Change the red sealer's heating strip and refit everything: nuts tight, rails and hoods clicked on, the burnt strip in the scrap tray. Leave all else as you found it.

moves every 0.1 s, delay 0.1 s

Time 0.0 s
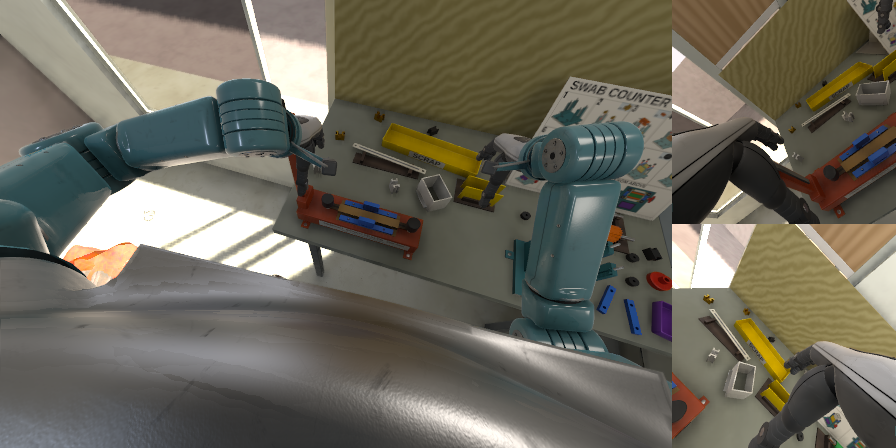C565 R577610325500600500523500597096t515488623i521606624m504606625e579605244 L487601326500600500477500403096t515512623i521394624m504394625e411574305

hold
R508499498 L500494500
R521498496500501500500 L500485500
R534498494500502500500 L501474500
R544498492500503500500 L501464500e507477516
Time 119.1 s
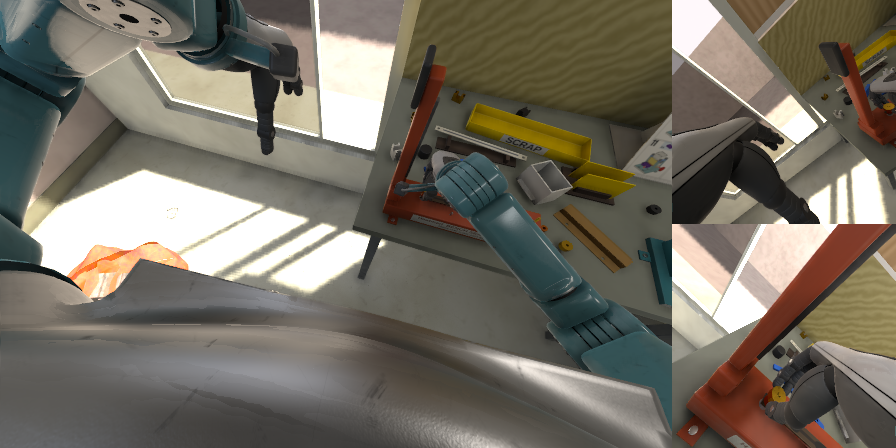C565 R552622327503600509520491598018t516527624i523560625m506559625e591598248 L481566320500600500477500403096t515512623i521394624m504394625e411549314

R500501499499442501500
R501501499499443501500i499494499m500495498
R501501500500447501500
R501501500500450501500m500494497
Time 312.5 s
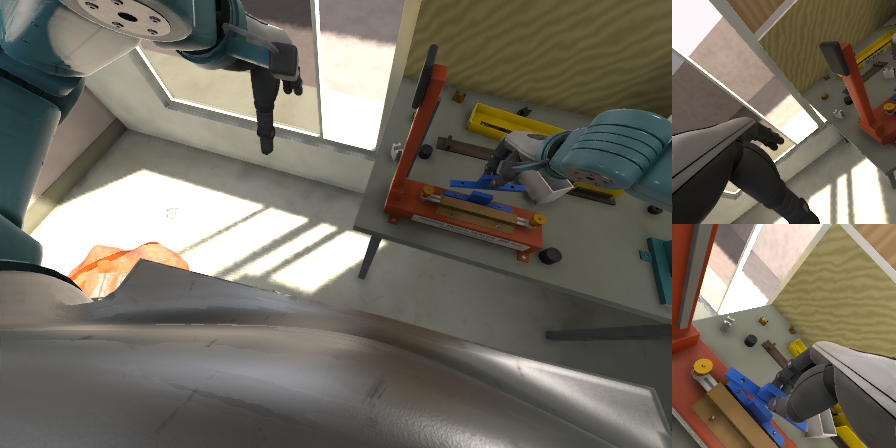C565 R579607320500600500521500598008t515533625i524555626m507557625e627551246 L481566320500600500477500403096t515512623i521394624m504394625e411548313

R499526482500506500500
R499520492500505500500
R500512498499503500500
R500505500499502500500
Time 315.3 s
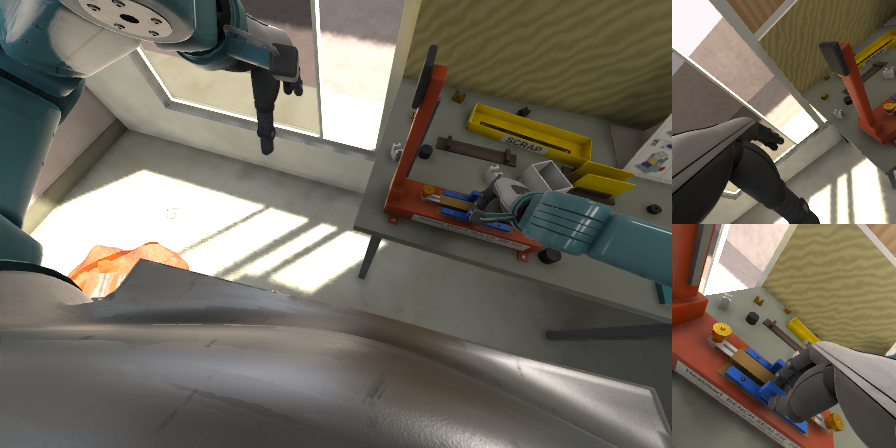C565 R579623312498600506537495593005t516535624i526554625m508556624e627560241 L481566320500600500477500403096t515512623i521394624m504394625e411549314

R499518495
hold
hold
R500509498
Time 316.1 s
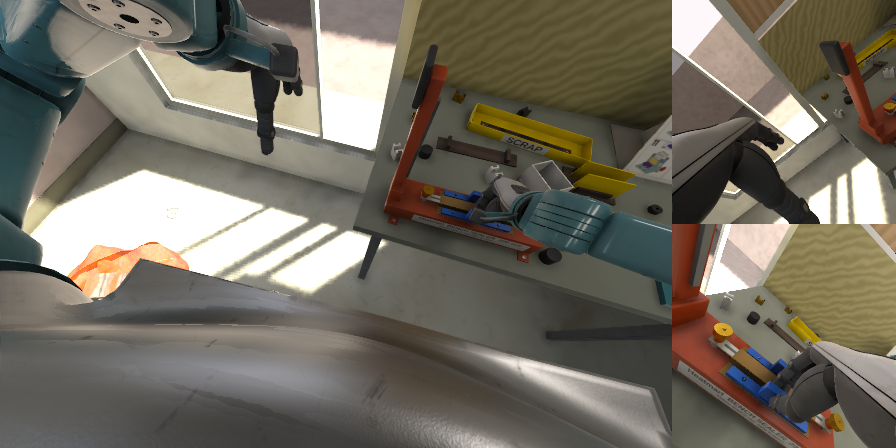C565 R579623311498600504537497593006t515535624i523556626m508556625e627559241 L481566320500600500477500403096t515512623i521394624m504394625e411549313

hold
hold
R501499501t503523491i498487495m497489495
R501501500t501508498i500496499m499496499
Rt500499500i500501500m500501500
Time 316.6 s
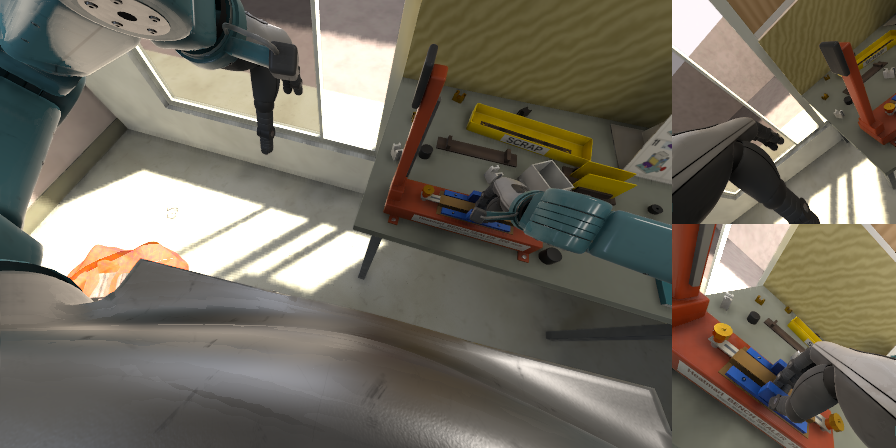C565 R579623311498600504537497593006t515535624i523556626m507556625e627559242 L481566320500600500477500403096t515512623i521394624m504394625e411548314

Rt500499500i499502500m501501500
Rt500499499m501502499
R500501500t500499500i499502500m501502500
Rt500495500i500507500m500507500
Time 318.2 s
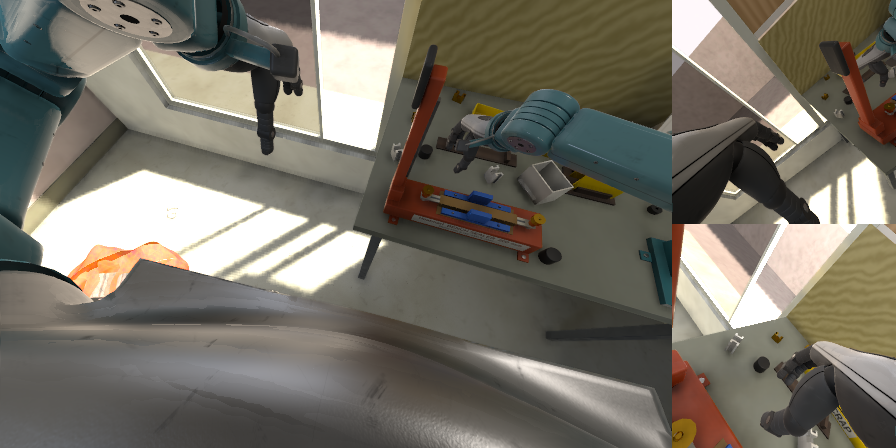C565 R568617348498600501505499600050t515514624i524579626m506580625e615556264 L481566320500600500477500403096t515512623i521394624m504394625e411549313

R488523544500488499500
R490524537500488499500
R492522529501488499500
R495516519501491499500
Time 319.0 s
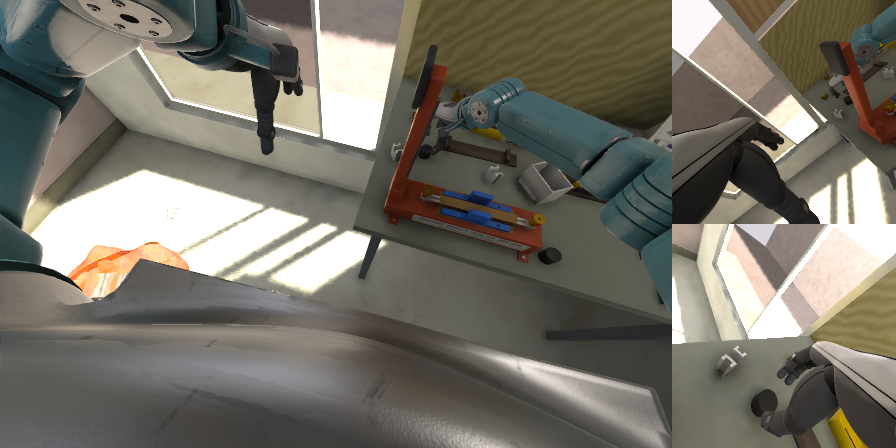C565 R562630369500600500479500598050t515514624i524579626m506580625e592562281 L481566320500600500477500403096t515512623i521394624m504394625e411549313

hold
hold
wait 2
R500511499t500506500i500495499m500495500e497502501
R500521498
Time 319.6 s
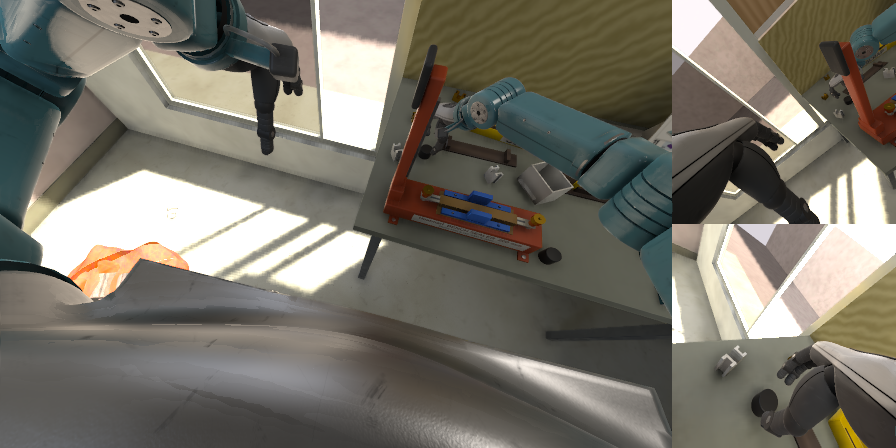C565 R562630369500600500479500598050t515514624i524579626m506580625e592562281 L481566320500600500477500403096t515512623i521394624m504394625e411549313

R500519499i500495500m500495500
R500511500t500504500i500496500m500495500
R500504500t500504500i500496500m500495500
Ri500495500m500495500
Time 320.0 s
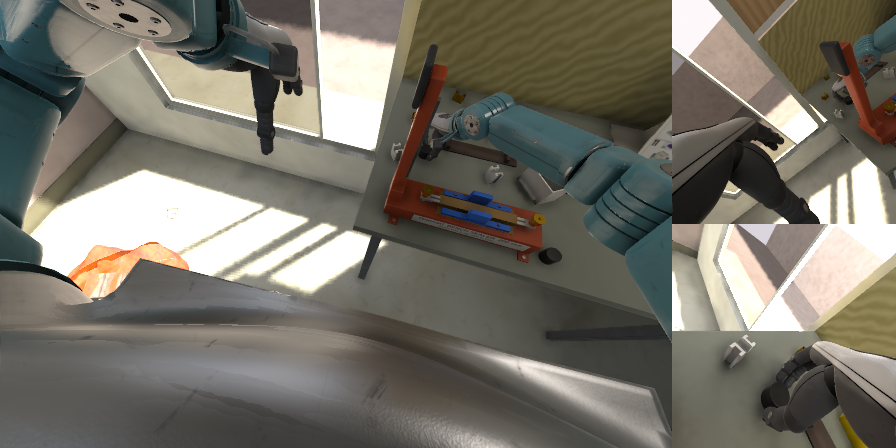C565 R562637369500600500479500598037t515520624i524573625m506573625e589564281 L481566320500600500477500403096t515512623i521394624m504394625e411549313

Rt500504500i500496500m500495500
Rt500504500i500496500m500495500
Rt500504500i500496500m500495500
Rt500499500i500496500m500501500
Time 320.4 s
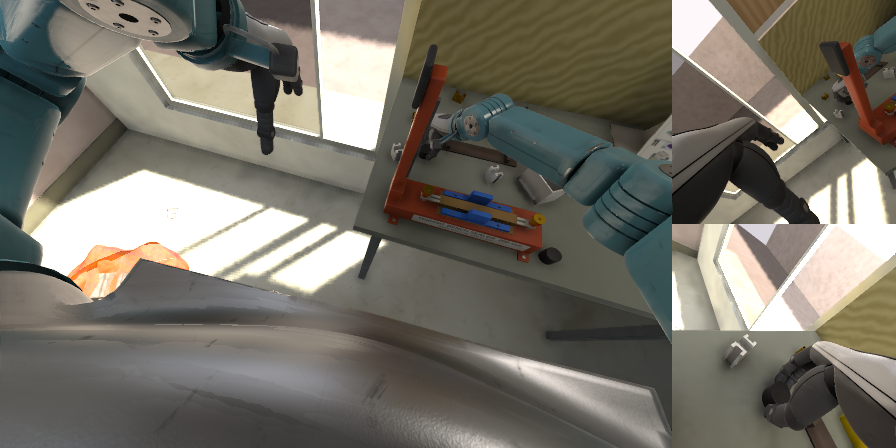C565 R562637369500600500479500598030t515523624i524568625m506568625e589565281 L481566320500600500477500403096t515512623i521394624m504394625e411549313

Rt500503499i500499500m500499499
Rt500508498i500499499m500497498
Rm500496499
Rt500506499m500497499
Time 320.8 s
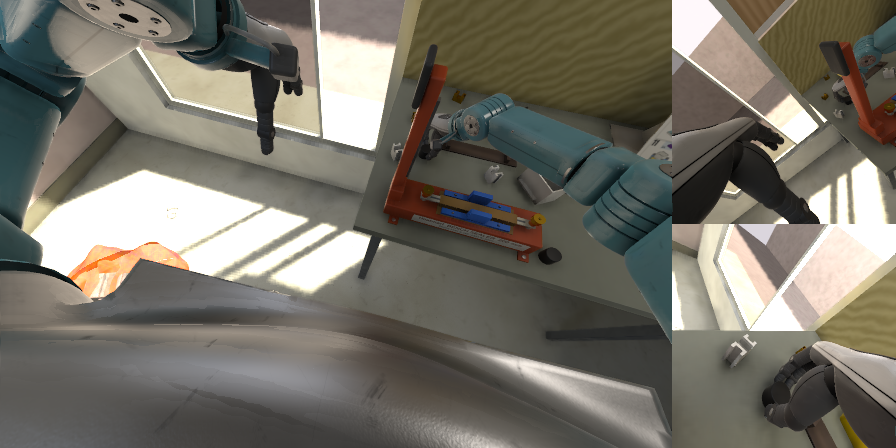C565 R562637369500600500479500598028t515524624i524568625m506567625e589565281 L481566320500600500477500403096t515512623i521394624m504394625e411549313

R500496500i499498500
R500490499
R499478491
R497466481
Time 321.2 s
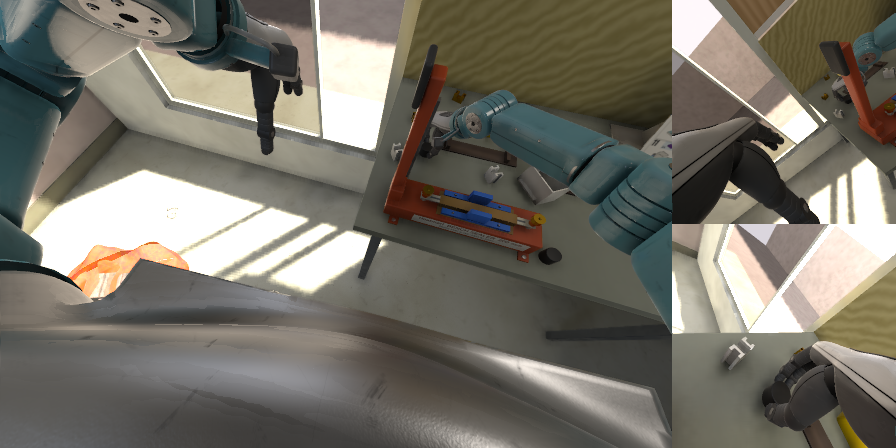C565 R562634368500600500480500598028t515524624i524568625m506567625e590564280 L481566320500600500477500403096t515512623i521394624m504394625e411549313

R498460471500501500500t501506499i500497499
R498459465t501507499m500496499
R497465459t501508499e534480478
R494473454499501500500
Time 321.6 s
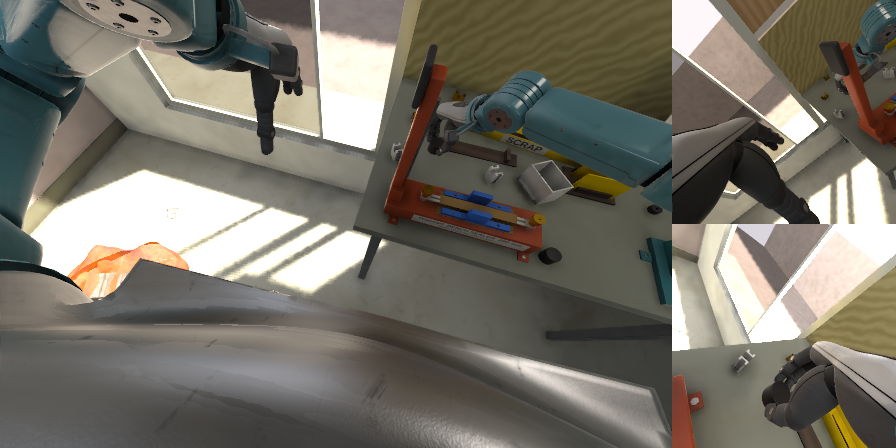C565 R561618356500600501480499598028t516524624i524568625m506567625e605556274 L481566320500600500477500403096t515512623i521394624m504394625e411549313

R488485450
R482496450
R482504457499501500500
R485507466
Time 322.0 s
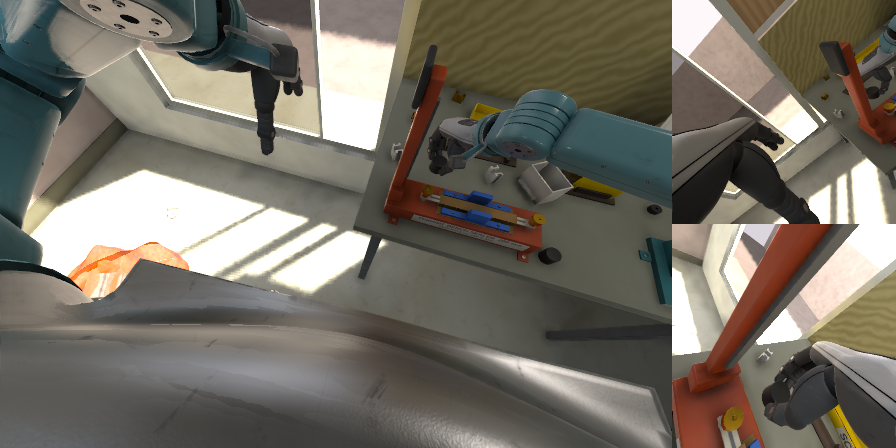C565 R556613335500600501481499598028t516525624i524568625m507567625e615553265 L481566320500600500477500403096t515512623i521394624m504394625e411549313

R491506477e503503495
R496504487e502499498
R498502495
hold
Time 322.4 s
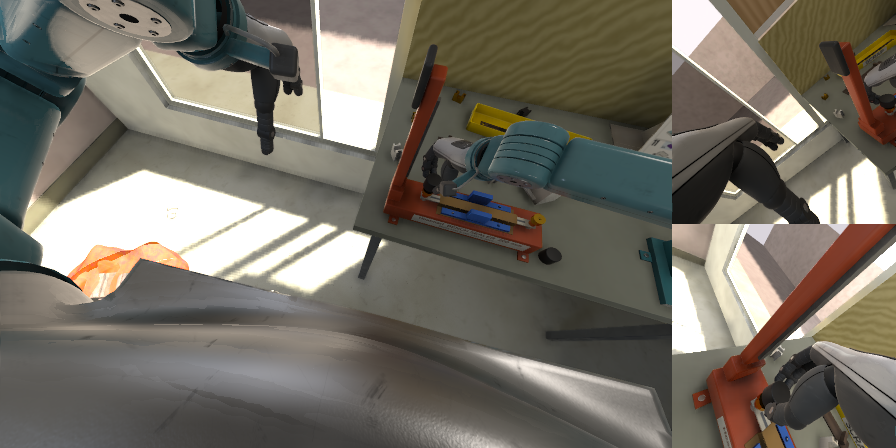C565 R552615327500600500482500598028t516525624i524568625m507567625e617555262 L481566320500600500477500403096t515512623i521394624m504394625e411549313

hold
R500500500
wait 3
R500502499500501500500
R499504499
R499507499
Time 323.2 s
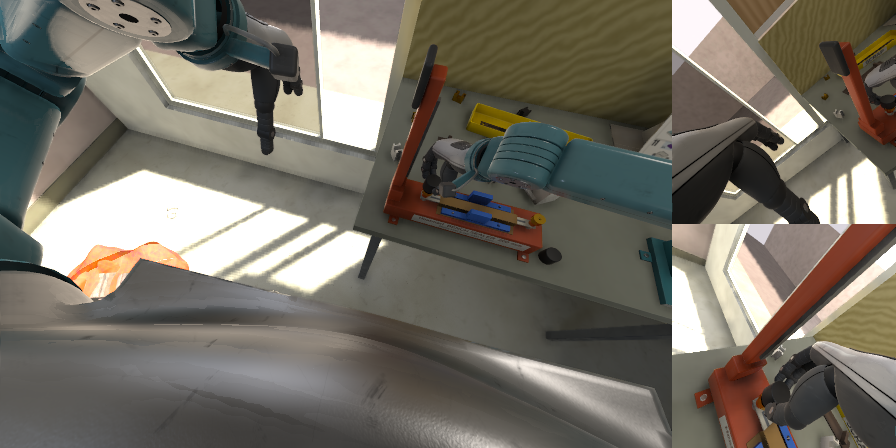C565 R552615326500600500483500599028t516525624i524568625m507567625e617555262 L481566320500600500477500403096t515512623i521394624m504394625e411549313

R500508500
R500506500
hold
hold
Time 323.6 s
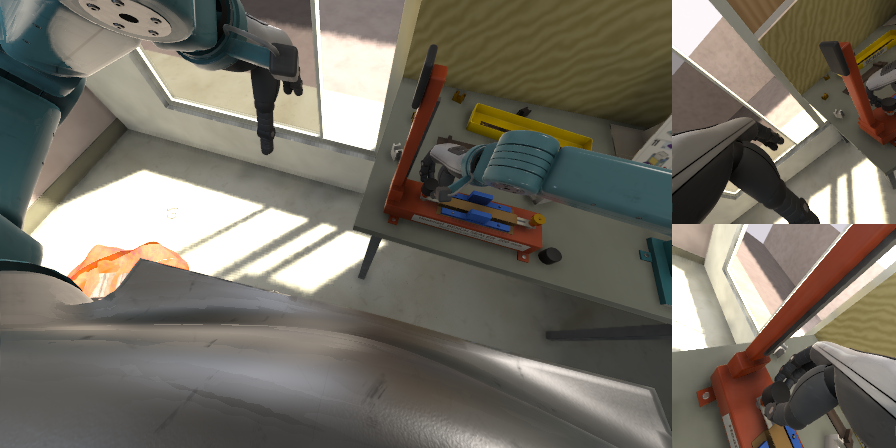C565 R552618326500600500483500599028t516525624i524568625m507567625e617557262 L481566320500600500477500403096t515512623i521394624m504394625e411549313

hold
R500503500t500518495i499491498m499491497
R500506500t502532488i498484495m499484494
R500507500t504542480i497478492m499479490
R500507500t505542480m499479490
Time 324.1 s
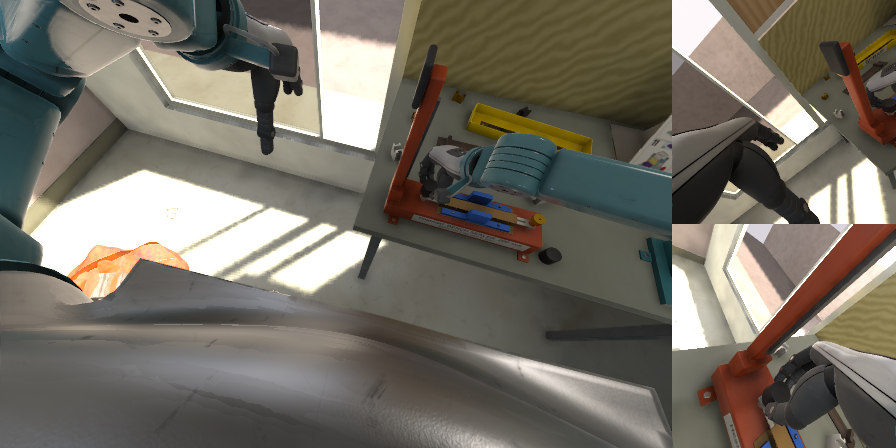C565 R552619326500600500483500599026t515526624i524567625m506567625e616558262 L481566320500600500477500403096t515512623i521394624m504394625e411549313

R500508499i497477492m499478490
R500508498
R501511498
R501514497
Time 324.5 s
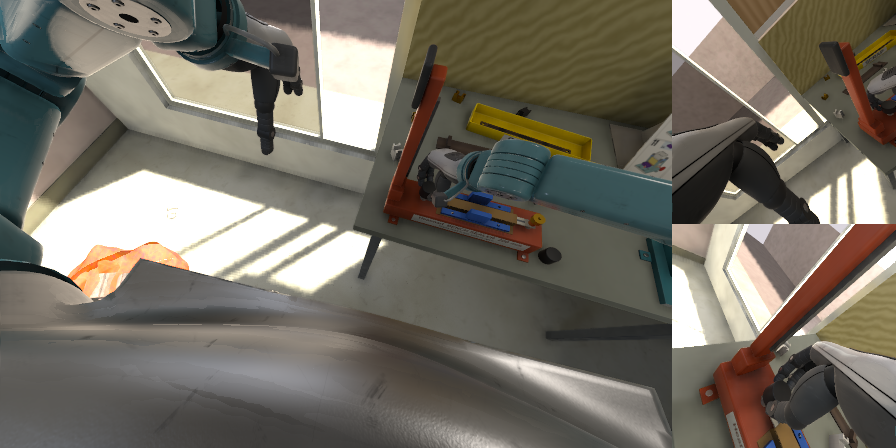C565 R552621326500600501483499599023t516527624i525566625m504566625e616559261 L481566320500600500477500403096t515512623i521394624m504394625e411549314

R501516496
R501518496
R501518496
Rt505541480i495480493
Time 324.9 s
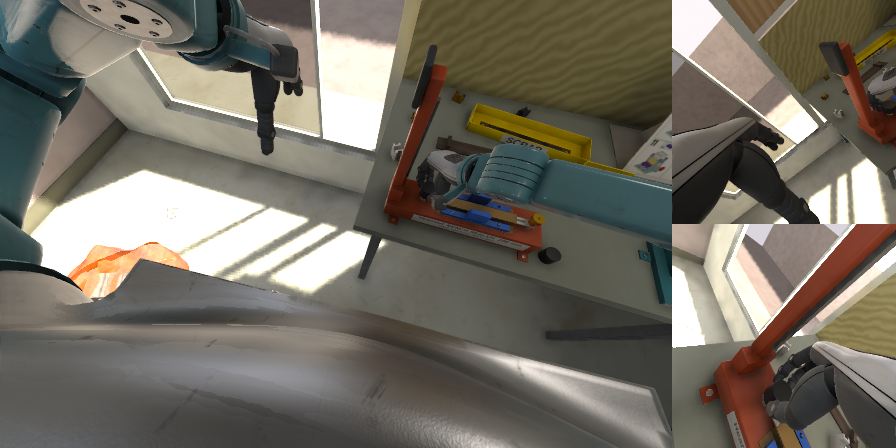C565 R552622326500600502483498598023t515527624i526565625m504566624e616560261 L481566320500600500477500403096t515512623i521394624m504394625e411549314

hold
hold
R501509499497501500500
R501502501
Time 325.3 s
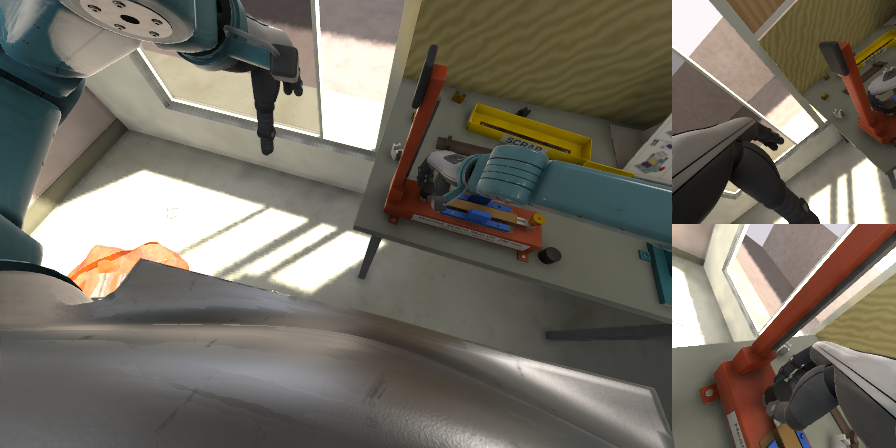C565 R552622326500600502483498598023t515528623i524566625m503566624e617560261 L481566320500600500477500403096t515512623i521394624m504394625e411549314

R501499502
R501497502
hold
hold
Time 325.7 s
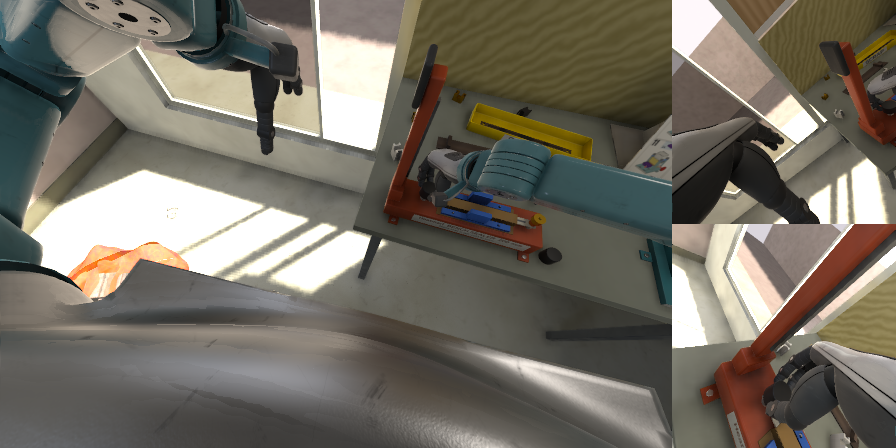C565 R552621326500600500483500599023t515527624i524566625m503565624e616559261 L481566320500600500477500403096t515512623i521394624m504394625e411548313

R501500501t503533487i498484495m501484494
R501501501t501512497i499495498m501495498
Rt500499500i500501500m500501500
R501502501i499502500
Rt499499499i500502500m500502500
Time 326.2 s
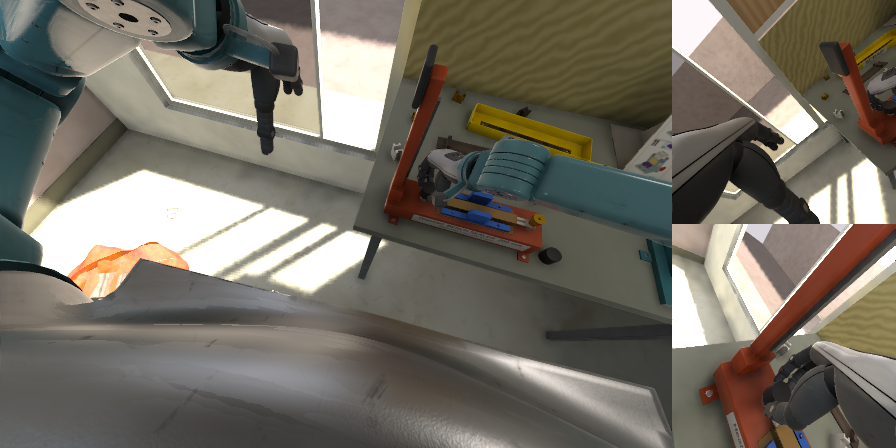C565 R552621326500600500483500599027t516524624i525567625m503566624e616560261 L481566320500600500477500403096t515512623i521394624m504394625e411549314

R501501500t499499499i500502500m500503500
R500500500t499495499i500506500m500506500
R500497500t499489500i499513500m501512501
R500485500i499511500m502510501e503489502
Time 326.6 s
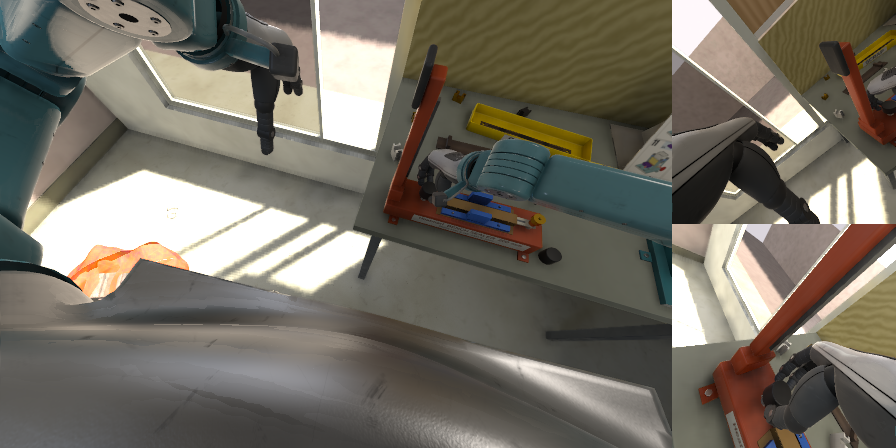C565 R552622326500600500484500599035t515521623i524571625m503571624e616560261 L481566320500600500477500403096t515512623i521394624m504394625e411549313

R503474499t500494501i500506500
R516476493500503500500t500499501i500501500m502502500
R531485486500506500500
R543493481500508500500
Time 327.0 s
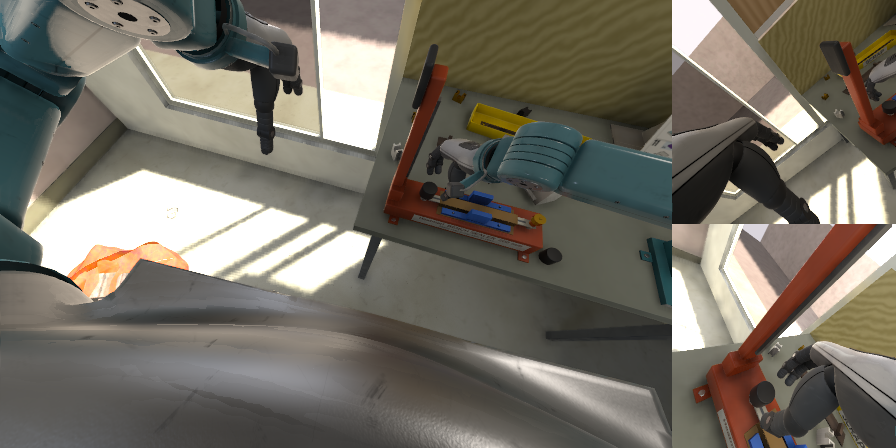C565 R557613324500600500486500599051t515513624i524580625m506579625e619554260 L481566320500600500477500403096t515512623i521394624m504394625e411548313

R548496480500508500500
R549498479500508500500
R548499478499507500500e518485457
R548500478499507500500
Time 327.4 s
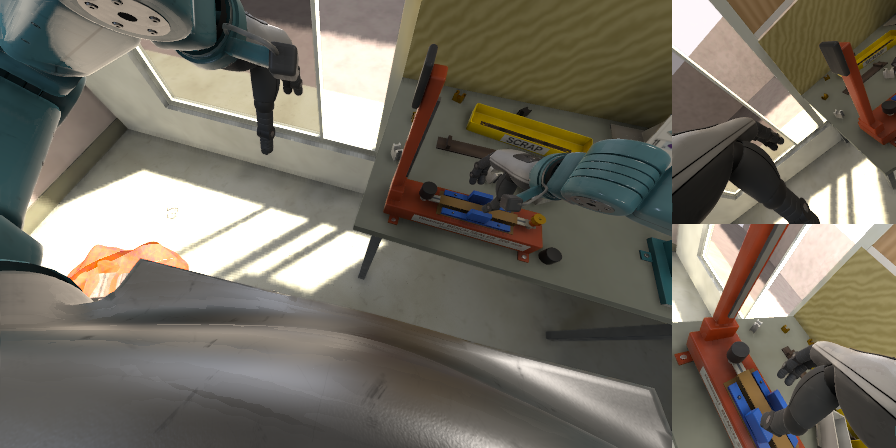C565 R577611315500600500498500600050t515514625i524580625m506579625e629551243 L481566320500600500477500403096t515512623i521394624m504394625e411548313

R549501478500508500500
R549503478500508500500
R548504478500508500500
R547507477500508500500
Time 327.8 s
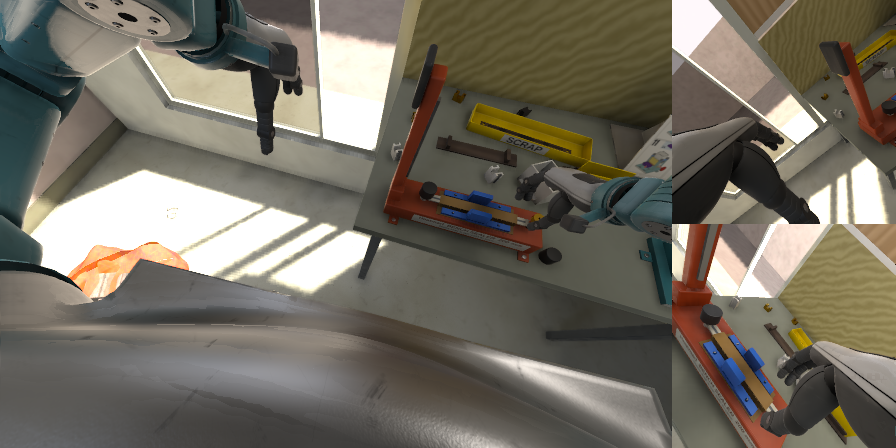C565 R598612306500600500509500600050t515514625i524579625m506579625e634545224 L481566320500600500477500403096t515512623i521394624m504394625e411549313

R546510477500508500500
R543518477500508500500
R537526479500508500500
R525532485499508500500
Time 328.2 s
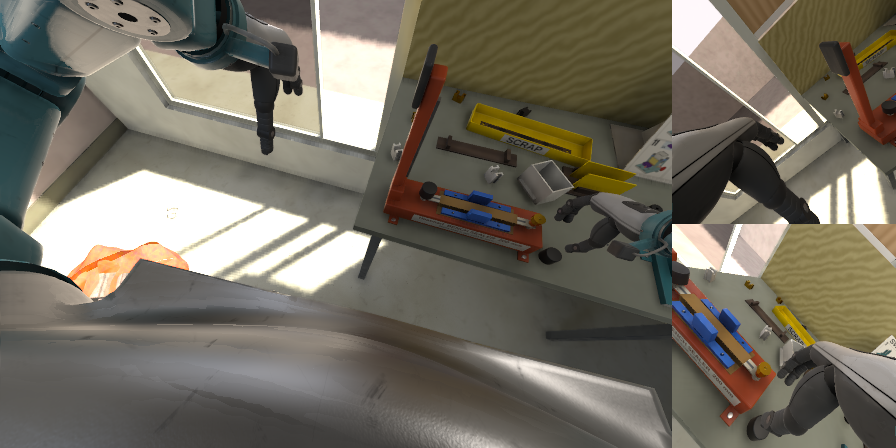C565 R617617296499600501521500598050t515514625i524579625m506579625e634541210 L481566320500600500477500403096t515512623i521394624m504394625e411549313

R512533492500507499500
R504525498500505499500
R501515500500504500500
R500506500
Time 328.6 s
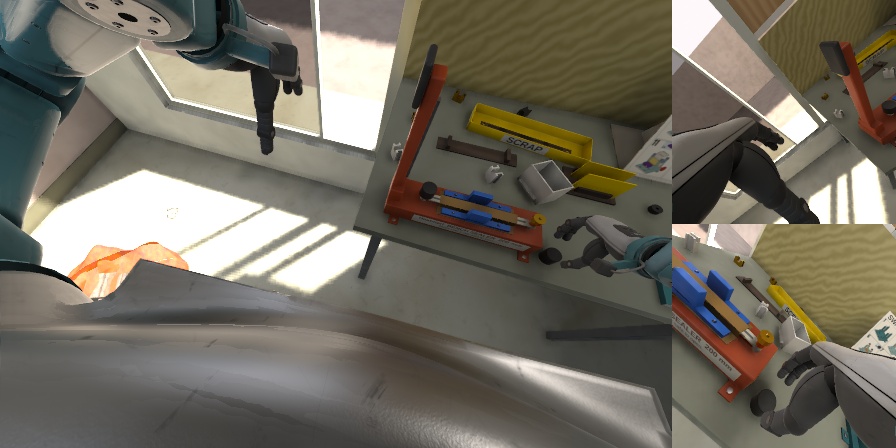C565 R622629293500600500530500595050t515514625i524579625m506579625e634543210 L481566320500600500477500403096t515512623i521394624m504394625e411548313

hold
hold
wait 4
R500511500t500506500i500495500m500495500
R500521500
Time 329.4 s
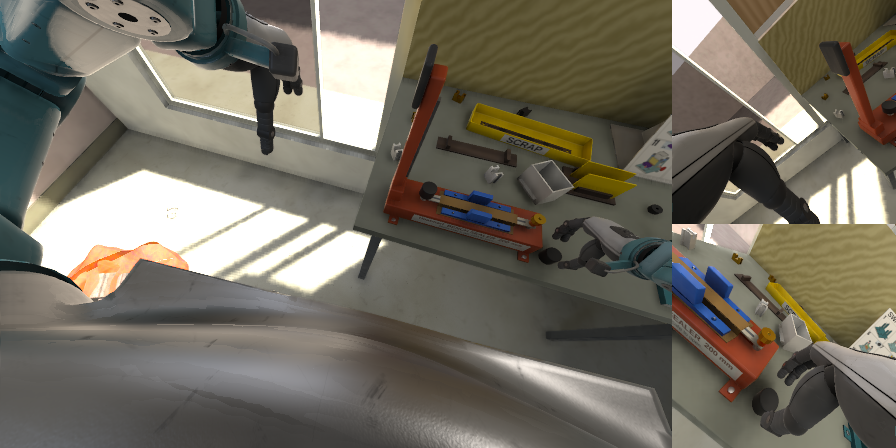C565 R622630293500600500531500595050t515514625i524579625m506579625e634544211 L481566320500600500477500403096t515512623i521394624m504394625e411548313

R500519500i500495500m500495500
R500510500t500505500i500495500m500495500
R500504500t500504500i500495500m500495500
Rt500504500i500496500m500495500
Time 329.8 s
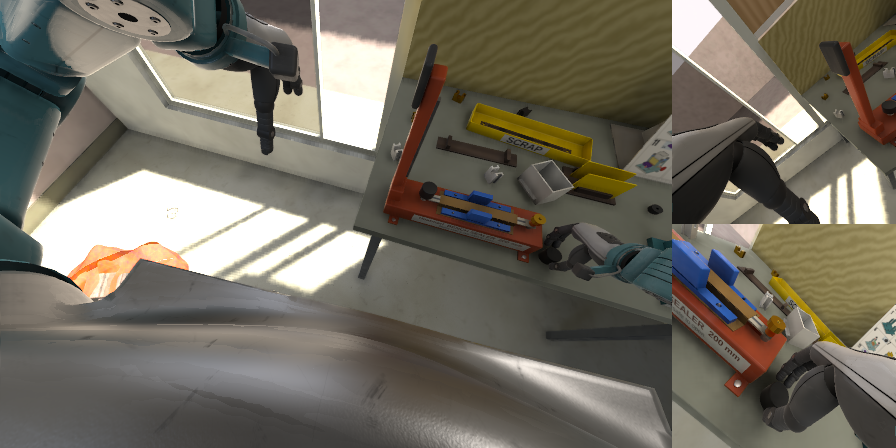C565 R622637293500600500531500595039t515520625i524574625m506573625e634547213 L481566320500600500477500403096t515512623i521394624m504394625e411548313

Rt500505500i500495500m500495500
Rt500505500i500496500m500495500
Rt500502500i500496500m500495500
Rt500503499i500499500m500499499
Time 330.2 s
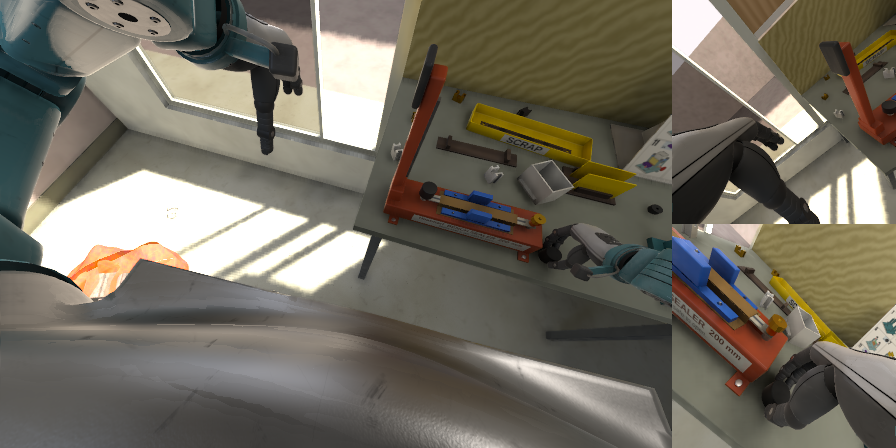C565 R622637293500600500531500595029t515524625i524569625m506568626e634547213 L481566320500600500477500403096t515512623i521394624m504394625e411548313

Rt501508498i500498499m500498499
Rt501510497
Rt501510498i499496499m500496499
Rt500508498
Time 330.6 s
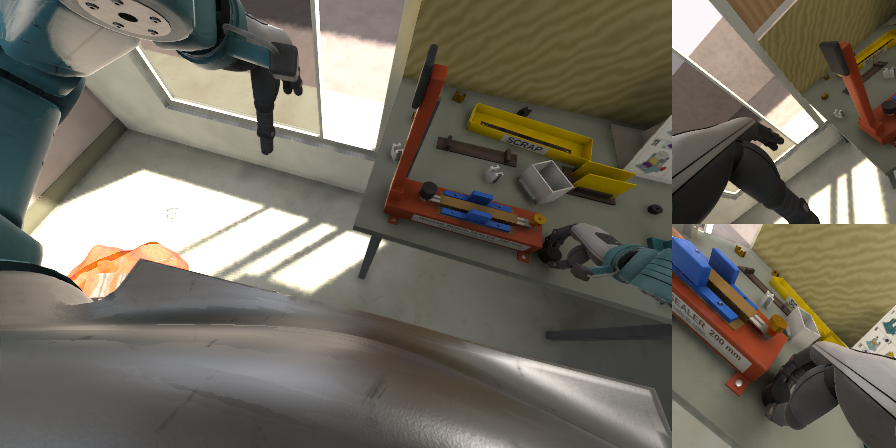C565 R622637293500600500531500595028t515525624i524569625m506568625e634547213 L481566320500600500477500403096t515512623i521394624m504394625e411548313

R500496500t500507499i499495499
R499490500
R497479503
R495468507
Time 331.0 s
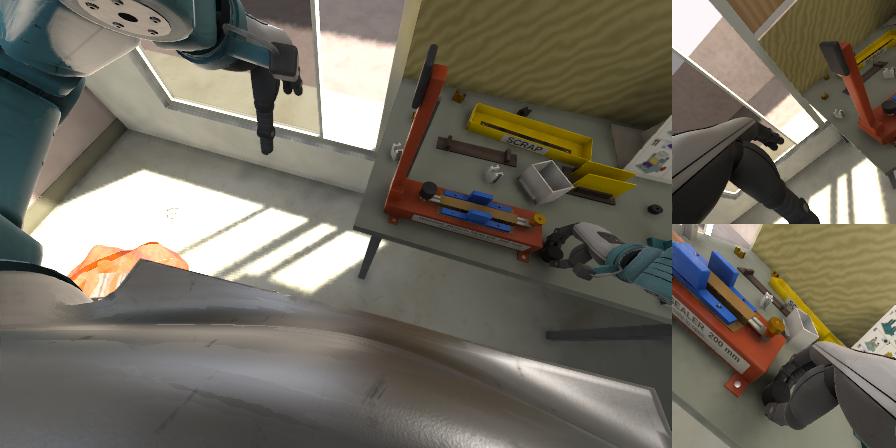C565 R622635293500600500531500595027t515525624i524568625m506567625e634546213 L481566320500600500477500403096t515512623i521394624m504394625e411548313

R492461510
R489459512
R485463517
R481471522
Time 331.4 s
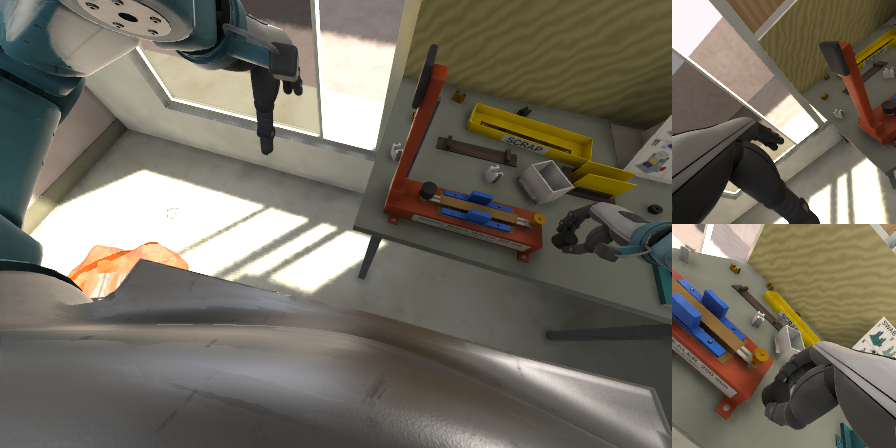C565 R618620297500600500531500595027t515525624i524568625m506567625e634542211 L481566320500600500477500403096t515512623i521394624m504394625e411548313

R480487523e501502525
R482501521e499505529
R488506515
R493506507
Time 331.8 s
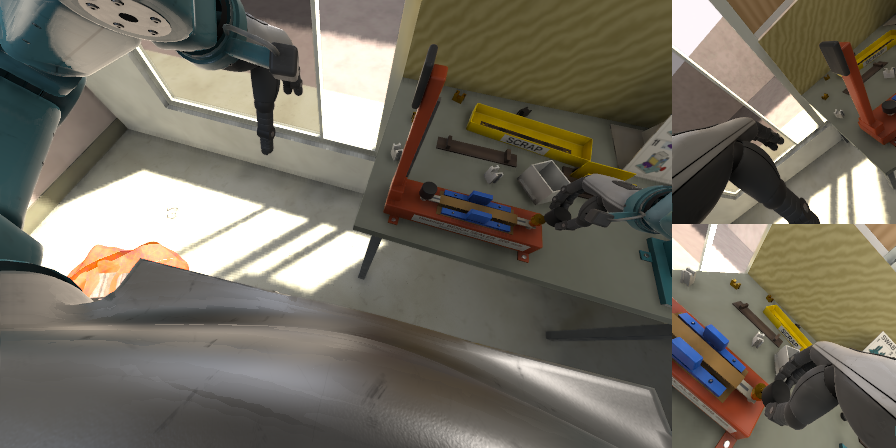C565 R611613306500600500531500595027t515525624i524568625m506567625e634543220 L481566320500600500477500403096t515512623i521394624m504394625e411549313

R497503503
R499501501
hold
hold
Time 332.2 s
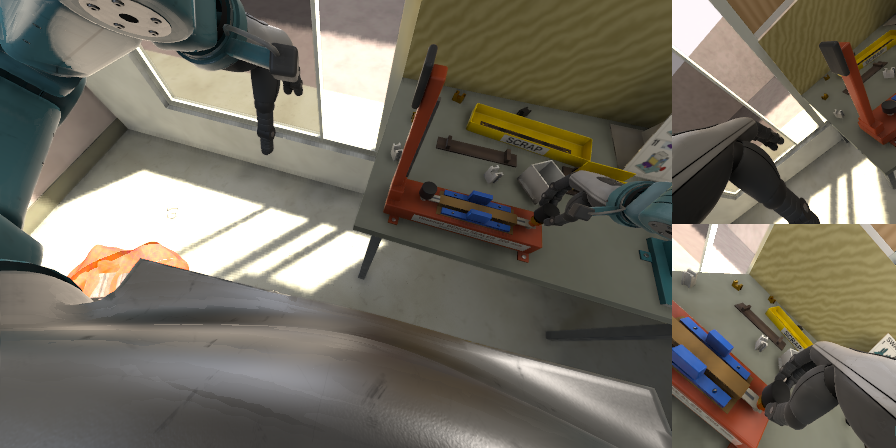C565 R609615308500600500531500595027t515525624i524568625m506567625e634545223 L481566320500600500477500403096t515512623i521394624m504394625e411549313

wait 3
R500501498
R500502497
R500503498
R500503499
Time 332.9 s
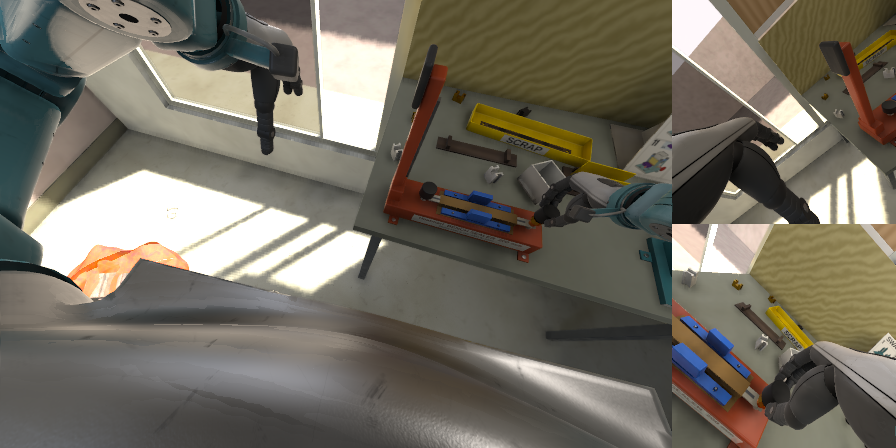C565 R609615308500600500531500595027t515525624i524568625m506567625e634545222 L481566320500600500477500403096t515512623i521394624m504394625e411549313

R500505500
R500507500
R500506500
hold
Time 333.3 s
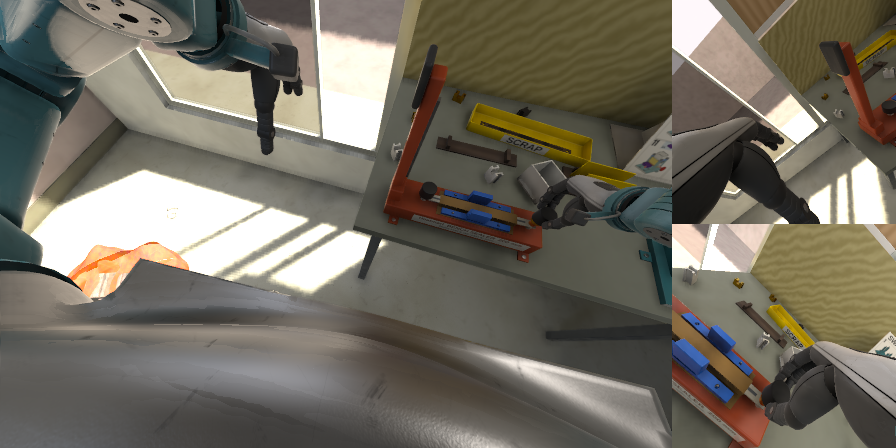C565 R609617307500600500531500595027t515525624i524568625m506567625e634545222 L481566320500600500477500403096t515512623i521394624m504394625e411549313

R500500500
hold
R500500500t500512497i499494499m500494498
R500503500t502526492i499487497m500487495
R500506500t504540483i498480494m499480491
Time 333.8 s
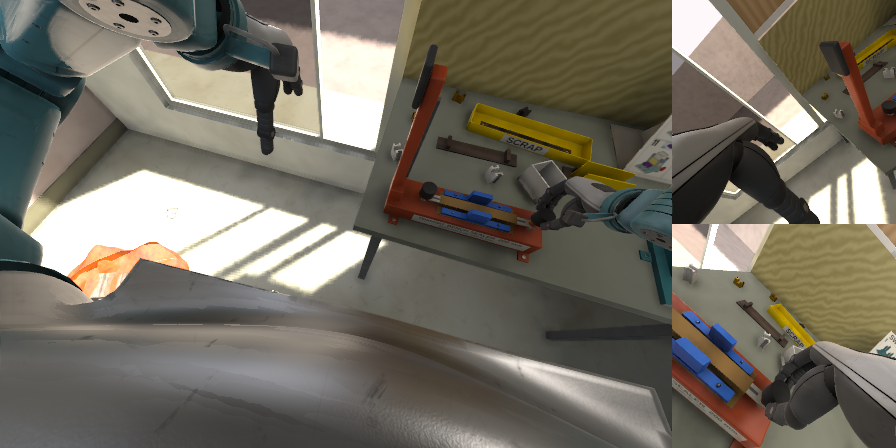C565 R609618307500600500531500595027t515525624i524568625m506567625e634546222 L481566320500600500477500403096t515512623i521394624m504394625e411549313

R500507500t505543479i497478492m499479489
R500507500t505543479i496477491m499478489
R500507499t505543479
R499508498
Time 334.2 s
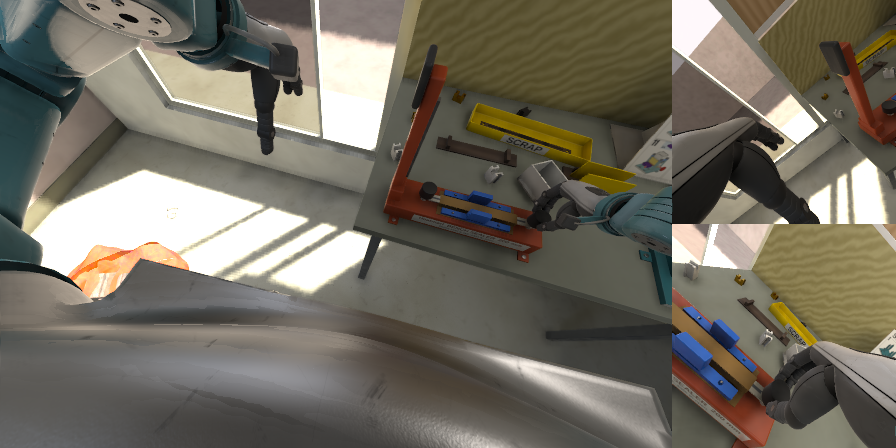C565 R609621307500600500531500595024t515527624i523567625m507566625e634547223 L481566320500600500477500403096t515512623i521394624m504394625e411549313

R498510497
R498513497
R498516496
R498518495
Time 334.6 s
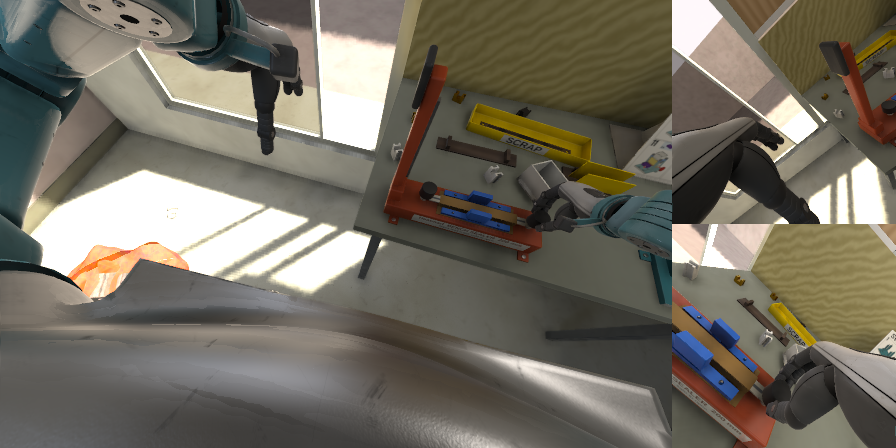C565 R609622308500600502531498595024t514527624i523567625m507566625e634547224 L481566320500600500477500403096t515512623i521394624m504394625e411549314

R498519495
R498518495
hold
hold
R499509497
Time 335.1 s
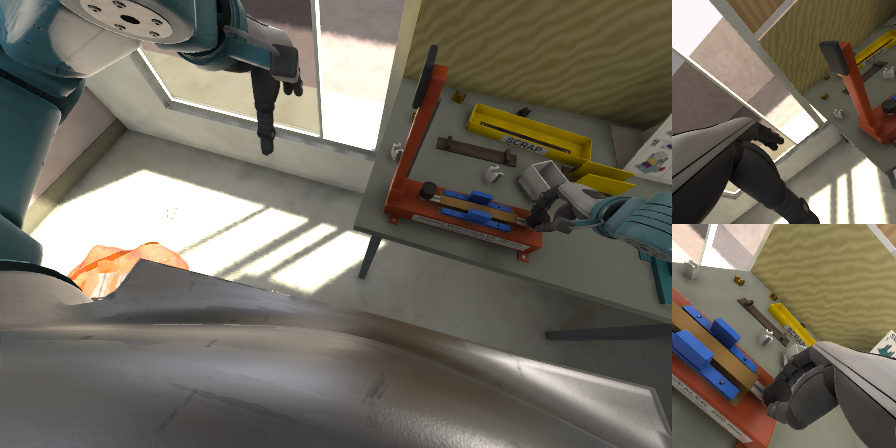C565 R609622308501600503531497595024t513527624i523567625m507566624e634547224 L481566320500600500477500403096t515512623i521394624m504394625e411549314

R500502499
R501499500
R501497500499500500500
hold
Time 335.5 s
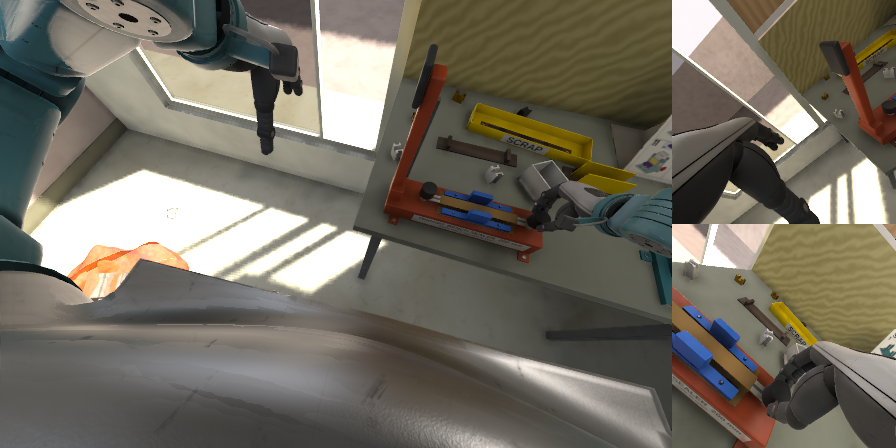C565 R609621307500600500531500595024t513527624i523567625m507566624e633547223 L481566320500600500477500403096t515512623i521394624m504394625e411549313

hold
R500499500t505535486i498483495m498484494
R500501500t501513497i499494499m499494498
Rt500499500i500501500m500501500
Rt500499500i500501500m501501500
R500502499t500499500i500502500m501502500
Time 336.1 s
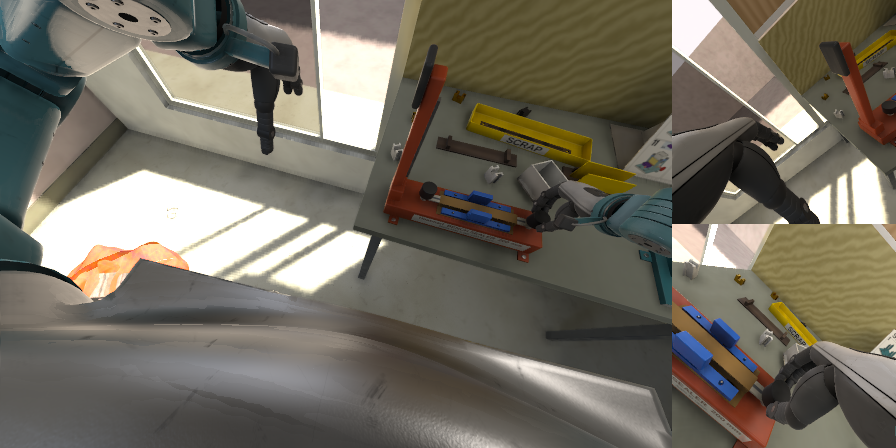C565 R609621308500600501531499595027t514525625i523568625m507567625e634547223 L481566320500600500477500403096t515512623i521394624m504394625e411549314

R500501499t500499500i500502500m501502500
Rt500494499i500506500m500506500
R500497500t501489499i500513500m499513500
R500487500t501486500i500517500m499517500
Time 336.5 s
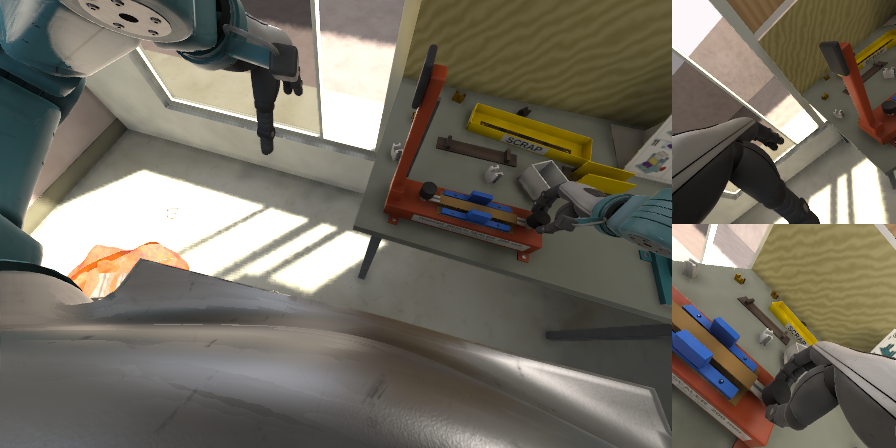C565 R609622307500600500531500595033t514523624i524571625m508570625e633547223 L481566320500600500477500403096t515512623i521394624m504394625e411549313

R501475499i500511500m499511500
R505471490i500504500m500504500
R510472479i500499500
R516478469
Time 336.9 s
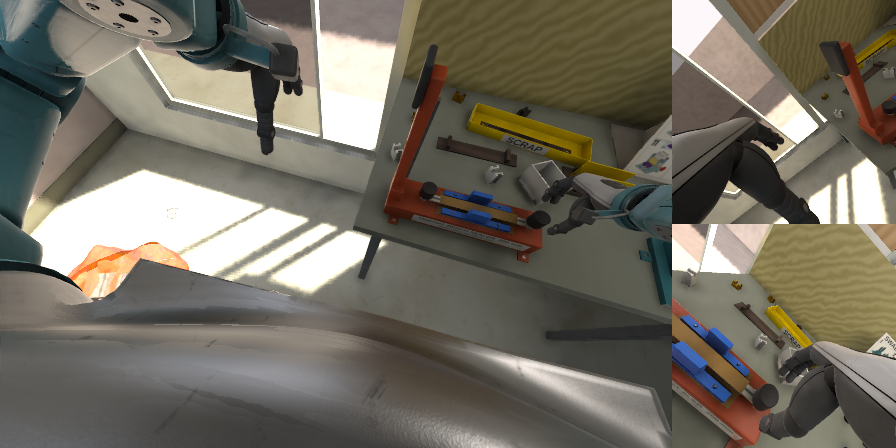C565 R610613306500600500531500595060t515510624i524586625m507585625e634544219 L481566320500600500477500403096t515512623i521394624m504394625e411549313

R519485463
R518493465
R515499470
R511503479
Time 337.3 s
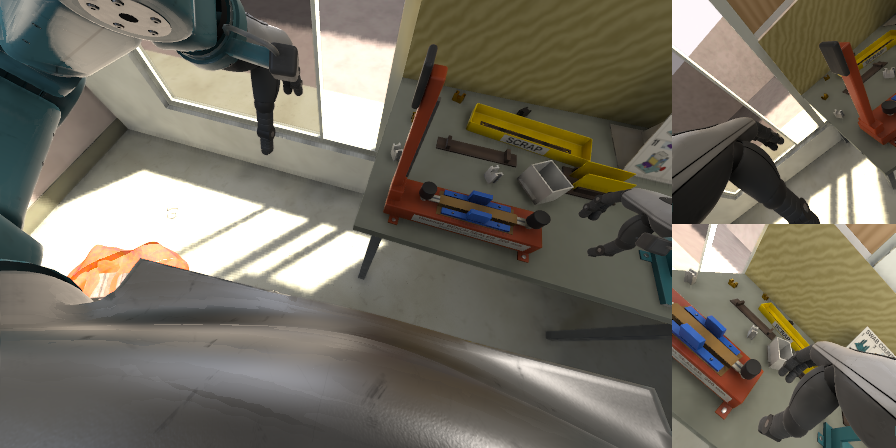C565 R617606292500600501531499595061t515509624i524585625m507584625e633537202 L481566320500600500477500403096t515512623i521394624m504394625e411549314

R506503488
R503502495
hold
hold
